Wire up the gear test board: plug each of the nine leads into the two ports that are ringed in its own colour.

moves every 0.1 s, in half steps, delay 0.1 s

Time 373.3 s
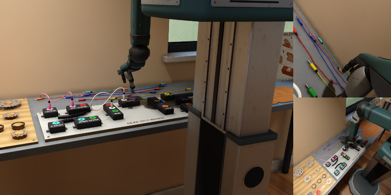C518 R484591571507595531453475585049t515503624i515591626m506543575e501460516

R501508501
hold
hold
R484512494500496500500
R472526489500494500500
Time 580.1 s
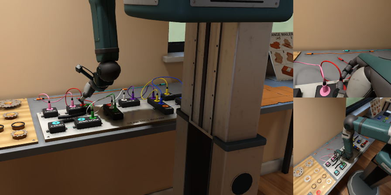C518 R441594526445583505504497600004t519532606i519558608m506545563e469467498

R497490500494480473500t499501500i499503500m500499504
Rt499505501i500495500m500498511
hold
Rt499504500
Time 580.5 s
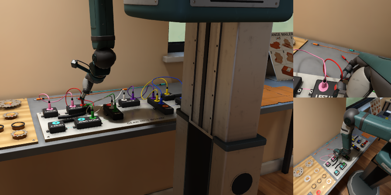C518 R441593525460591496492500600000t518535607i519556609m506543572e469458498

Rt499503499i500495499
Rt500502498i500495497
Rt501511493i502488492m500500498
Rt503519487i505482486m500500497
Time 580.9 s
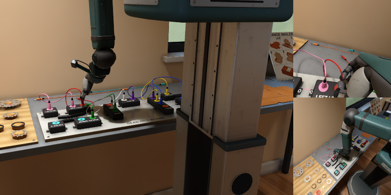C518 R441593525459591496492500600000t518535607i519555609m506543574e469458498

Rt503520487i504481486m500500497
R500500500t502519488m500500497
R503504500m500500497
R504508501m500500497
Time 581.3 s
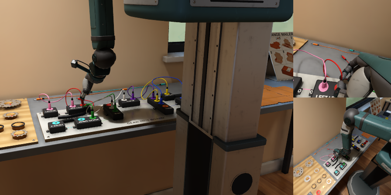C518 R441593525459591497492500600000t518535607i519555609m507543569e469458498

R506512500t502520487m500500497
R504518498t503522485i505479483m500500497
R501522499t502522485m500500497
R500524497m500500497
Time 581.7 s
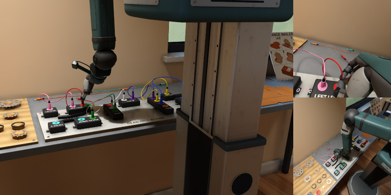C518 R442594526459591497492500600000t519535606i519554608m507543566e469459498

R500524497t502522486i505479485m500501498
R500528497
R501526496499500499500
Rm500501499
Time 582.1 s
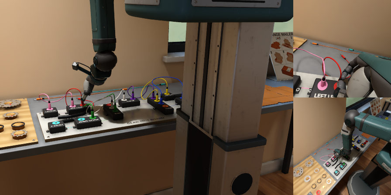C518 R442594526458591498493499600000t519535605i519554607m507544564e469460498

R500518497
R499512499t501517491i503484490
R497508500t500506497i501494497
R500506500t500499500i500501500m500499501
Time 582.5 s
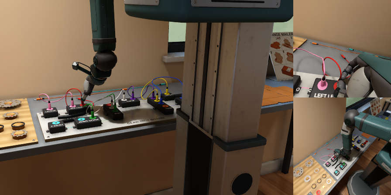C518 R442594526459591497493500600000t518535606i519554607m507545563e469459498

R513502501500502500500t500496501i499503500
R526500501500506500500t501496500i500503500
R521498503i499504500
Rt500501500i500504500m500499505
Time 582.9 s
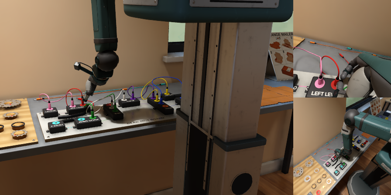C518 R445594526459591498495500600004t519531606i519558607m507544564e471459499

R501498501m500500506
Rt499501501i500502501m500500506
Rm500500506
hold
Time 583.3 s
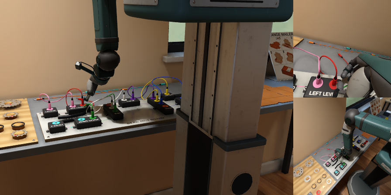C518 R445594526459591498495500600004t518533606i518561608m507544570e471459499

R493500499500498500500
R477496499500494500500
R474496499
R486498498500496500500m500500501
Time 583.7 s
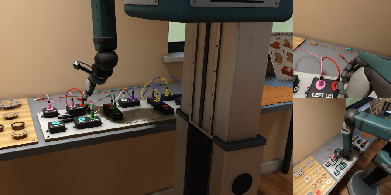C518 R442593526459591497493500600004t518533607i518561608m507543573e469459498

hold
hold
Rt499505500i500495500
Rt500505500
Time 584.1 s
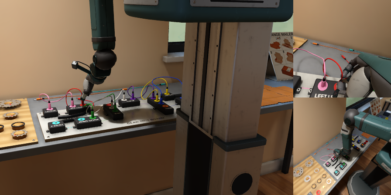C518 R442593525459591497492500600004t518533607i518561608m507543574e469459498

Ri500495500
Rt501498500i501495500
Rt500497500i501495500
Rt501505496i502493496m500500499
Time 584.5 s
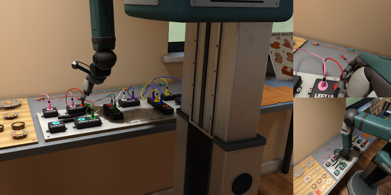C518 R442593525459591497492500600000t518534607i519555609m507543574e469459498

Rt502515491i503487490m500500497
Rt503522485i504482484
Rt503521486i504482485m500500497
R501502501t503523485i505480484m500500497
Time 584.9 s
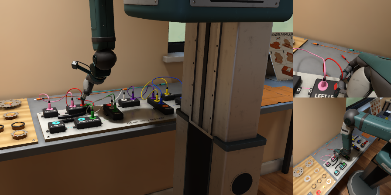C518 R442593525459591497492500600000t518535606i519555608m507543571e469459498

R503506500m500500497
R503512500i505479484m500500497
R501520499
R503524497m500500497
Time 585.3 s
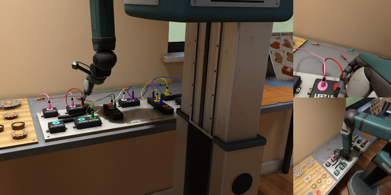C518 R442594526459591497492499600000t518535606i519555609m507543568e469459498

R503524497499500499500
R501522499m500500497
R501522499
R501522496
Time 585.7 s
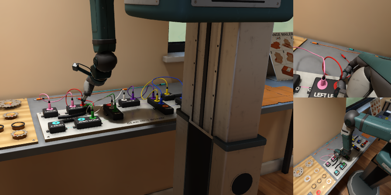C518 R442595526459591497492499600000t518535606i519555608m507543565e469460498

R501522493m500501498
R500520494
R498520496
R499514499
R499506499t502517491i504484490m500501500
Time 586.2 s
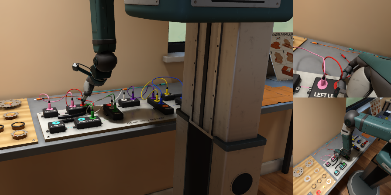C518 R442595526459591497492499600000t518535606i519555608m507544563e469461498

R500504500t500506497i501494497m500501500
R503502500t500499500i500501500m500499500
R513498501500504500500t500496501i500503500m500499500
R526496501500506500500t500496500i499504500
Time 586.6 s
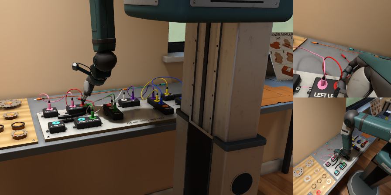C518 R442595525460591497492500600000t518535606i519555608m507544563e470460498

R521496503t500497500i499506500m500500502
R510498501t500500499m500499506
Rt500501500m500499508
Rm500499507
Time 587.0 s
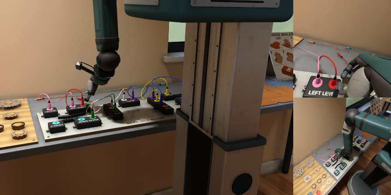C518 R446594526460591498495500600005t518532606i518560608m507544565e471459499

R501496501t500499501i500502500m499501505
R510476501500502500500t500498500m499501504
R517452502500504500500m500500502
R525430508501508501500m500500502
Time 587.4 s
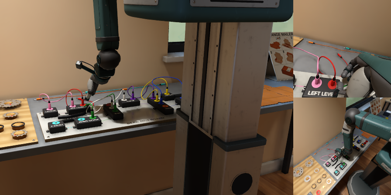C518 R446592526460591498495500600006t518532606i518563608m506543573e472457499

R531418517503510503500
R544414528504514504500
R562422541506520505500
R581446556507526507500
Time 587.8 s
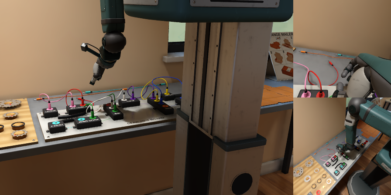C518 R453576530458591503503498600007t518531606i518563608m506543574e477442500

R592472565510528506500
R595490568512528508500
R592500562513528506500
R583504554512524505500
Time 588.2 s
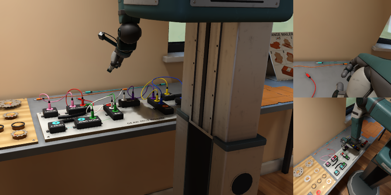C518 R473568545455587519525491597007t518531606i518563608m506543574e494439505

R572506548510520504500
R558512538506516502500
R541516529504510501500
R524514516503506500500
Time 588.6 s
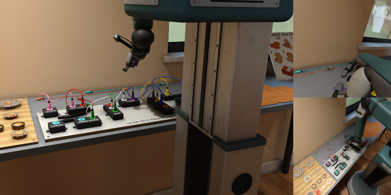C518 R485569553456585530537487592007t518531606i518563608m506543574e501442508

hold
hold
hold
hold
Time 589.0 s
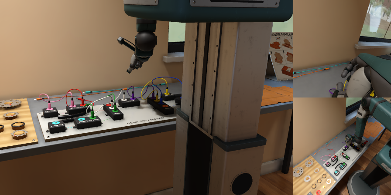C518 R488571556456584532539486591007t518531606i518563608m506543574e503444509

B507500500
B518500501
B532500502
B544500503
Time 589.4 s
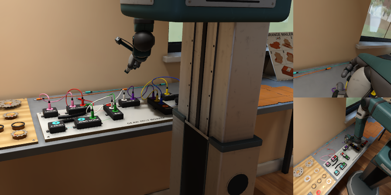C518 R482571553456584531539486591007t518531606i518563608m506543574e497444506

B554500504
B560500504
B564500504
B565500504
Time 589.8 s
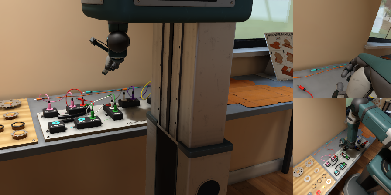C518 R458571544456584531538486592007t518531606i518563608m506543574e473444497

B563500505
B558500504
B550500504
B540500503
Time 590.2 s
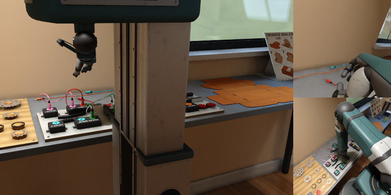C518 R433571534456584531537486592007t518531606i518563608m506543574e450444488

B528500502
B515500501
hold
hold
